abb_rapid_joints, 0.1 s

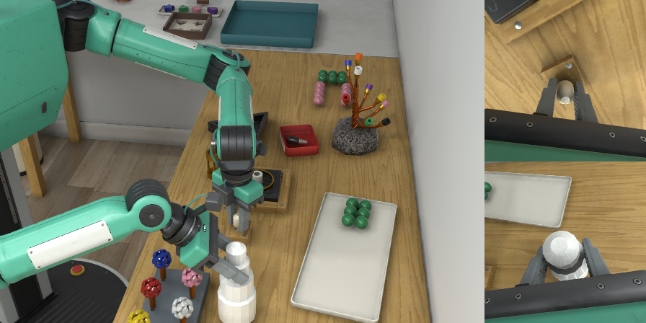R joints 69 24 -66 84 -124 59 18, 778 -30 136, 56 43 -71, 61 -79 0, 48. L joints 68 31 -71 89 -109 96 133, 641 154 39, 0 0 -100, 98 -18 0, 24. Torso joints 629. Camera 1240 -658 924, -48 66 -58, 82 58 -1
T_ROB_R: MoveAbsJ [69.4,24.4,-66.0,83.7,-124.1,58.7,17.9], vmax, fine, tool0;
T_ROB_R: g_MoveTo 47.6;
T_ROB_L: MoveAbsJ [68.5,31.0,-71.3,88.7,-108.8,96.1,133.3], vmax, fine, tool0;
T_ROB_L: g_MoveTo 24.0;
Set_torso [628.9];

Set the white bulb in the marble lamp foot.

T_ROB_R: MoveAbsJ [69.5,24.5,-65.9,84.0,-124.1,58.8,18.1], vmax, fine, tool0;
T_ROB_R: g_MoveTo 37.2;
T_ROB_L: g_MoveTo 11.5;
